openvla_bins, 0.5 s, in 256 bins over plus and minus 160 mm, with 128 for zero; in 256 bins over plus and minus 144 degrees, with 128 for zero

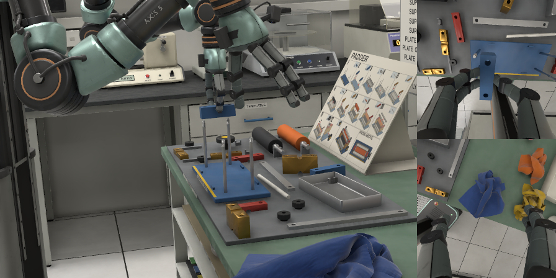R 92 -66 1111, 36 90 24, 57 -1 -82, 126, tips 0 -75 146, 12 74 147, -12 74 147. L 23 -84 1754, 6 97 23, 19 21 -96, 18, tips 0 18 145, 12 -17 146, -12 -17 146. Base. Camera 1332, -5 -97 -23

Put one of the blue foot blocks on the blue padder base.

128 128 128 128 128 128 255 128 128 128 128 128 128 128 128 128 125 127 150 128 128 128 6 128 128 128 128 128 128 128 128 128 128 128 128
